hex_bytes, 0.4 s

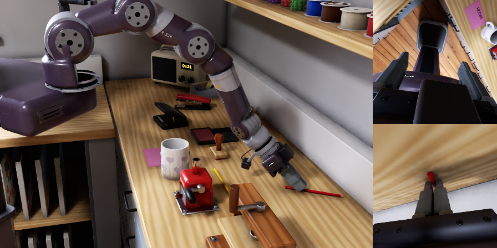R 311 627 1081, 67 71 -21, 31 -1 95, 7. L -306 247 1311, 0 100 0, 86 0 -52, 94. Camera 645, 0 38 92, 100 0 0

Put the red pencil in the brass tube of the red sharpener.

8027F47E4800800800FFF800800800800800800000
